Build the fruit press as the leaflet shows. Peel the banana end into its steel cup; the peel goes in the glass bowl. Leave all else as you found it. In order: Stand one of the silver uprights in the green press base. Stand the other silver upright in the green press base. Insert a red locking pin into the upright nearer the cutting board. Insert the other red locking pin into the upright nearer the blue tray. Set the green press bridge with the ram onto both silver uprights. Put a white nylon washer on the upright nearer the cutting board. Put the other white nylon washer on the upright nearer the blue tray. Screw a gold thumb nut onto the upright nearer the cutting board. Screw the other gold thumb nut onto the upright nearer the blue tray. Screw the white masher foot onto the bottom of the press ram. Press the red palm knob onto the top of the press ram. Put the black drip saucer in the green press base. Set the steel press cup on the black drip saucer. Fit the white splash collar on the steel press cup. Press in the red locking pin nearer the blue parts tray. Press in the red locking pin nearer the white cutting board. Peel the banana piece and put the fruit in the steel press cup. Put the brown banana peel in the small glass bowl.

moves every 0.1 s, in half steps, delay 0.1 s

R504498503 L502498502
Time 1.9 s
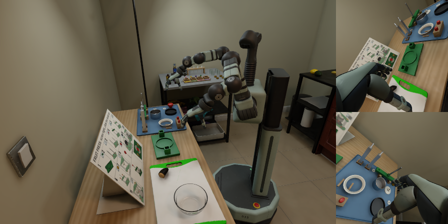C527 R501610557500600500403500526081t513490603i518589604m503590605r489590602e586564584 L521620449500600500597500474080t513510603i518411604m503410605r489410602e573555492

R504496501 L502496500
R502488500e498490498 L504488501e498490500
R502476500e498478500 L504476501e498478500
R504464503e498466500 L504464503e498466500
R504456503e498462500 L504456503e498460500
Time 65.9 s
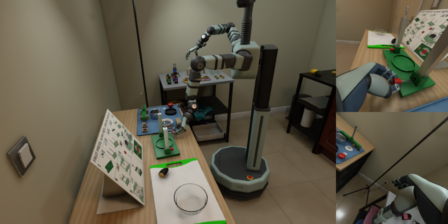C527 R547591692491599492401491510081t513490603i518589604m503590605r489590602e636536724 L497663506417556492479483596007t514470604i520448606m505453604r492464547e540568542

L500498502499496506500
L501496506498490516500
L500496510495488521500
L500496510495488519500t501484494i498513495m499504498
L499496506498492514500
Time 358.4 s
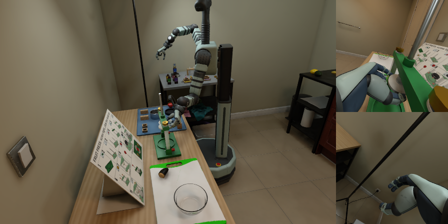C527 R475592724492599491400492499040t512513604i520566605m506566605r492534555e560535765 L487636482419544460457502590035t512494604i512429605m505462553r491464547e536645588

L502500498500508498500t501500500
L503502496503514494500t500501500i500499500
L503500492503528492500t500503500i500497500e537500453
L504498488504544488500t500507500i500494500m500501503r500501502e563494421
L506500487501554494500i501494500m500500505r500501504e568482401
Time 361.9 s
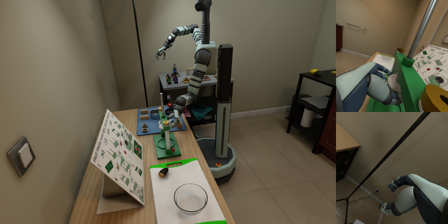C527 R475592724492599491400492499040t512513604i520566605m506566605r492534555e560535765 L487636483424539448444502583034t512493604i512428605m505464555r491465549e528643594

L501500504493476509500
L499500504493476509500m500499499r500499499
L499498504493478507500
L499498504493482505500
hold
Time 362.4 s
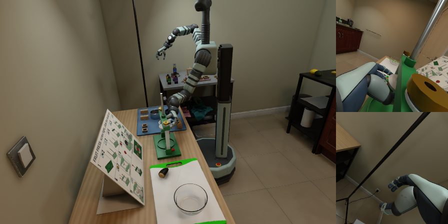C527 R475592724492599491400492499040t512513604i520566605m506566605r492534555e561535765 L486636483434530431428503569035t512493604i512428605m505462553r491464547e521640598

hold
hold
L504498501500502500500t502487499i501513499
Lt500496500i500504500
L504498501502502500500t500501500i500499500
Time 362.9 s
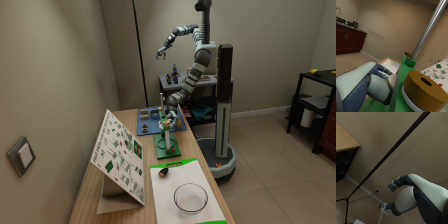C527 R475592724492599491400492499040t512513604i520566605m506566605r492534555e561535765 L486636483435529429427503568035t512493604i512428605m505462552r491464547e521640599

L504498501502504500500
L506498501502508498500t500501500i500499500
L508500499505514495500
L509498493510534487500t500503500i500497500
L508494487513554480500t500506500i500494500m500501503r500501503
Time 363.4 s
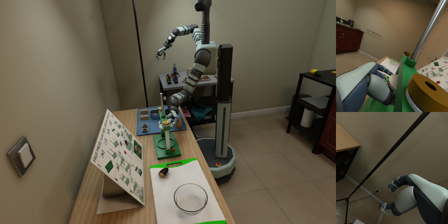C527 R475592724492599491400492499040t512513604i520566605m506566605r492534555e561535765 L487636483431533436433502574039t512495604i512426605m505462552r491464547e525642597

L508494487513560478500m500500505r500502505e579524433
L506496489511556479500t501504500m500500505r500502506e570512428
L506498489506552485500m500500505e554500423
L503500490503548492500m500501504r500500503e545492418
L503502492502548498500m500501504r500500502e545486414
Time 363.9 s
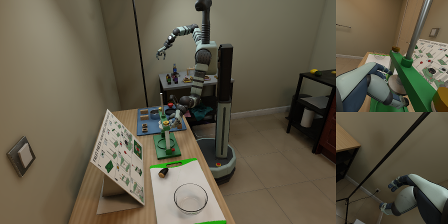C527 R475592724492599491400492499040t512513604i520566605m506566605r492534555e560535765 L488636482417551477475503597047t513502604i512420605m505463559r491466554e542644578

L503502490501552506500e540474409
L504502488501560518500e546460398
L502504488504564527500e555446393
L502502490506558527500e558438398
L499500492507550523500e551426405
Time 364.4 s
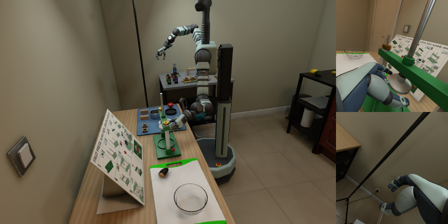C527 R475592724492599491400492499040t512513604i520566605m506566605r492534555e560535765 L488637480411541521524502597047t513502604i512420605m505463562r491466555e555633553

L499500494507540519500e537422419
L500498498504522511500
hold
hold
hold
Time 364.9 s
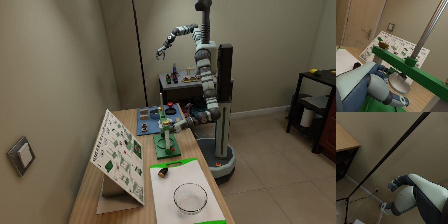C527 R475592724492599491400492499040t512513604i520566605m506566605r492534555e560535765 L487637480415530543545502589047t513502604i512420605m505463562r491466555e559623542

Lt500497500i501502500
L500498500500498500500t500495500i501505500
Lt500495500
L502498502500498500500t500495500i500505500
L503496505498496498500t500495500i500506500
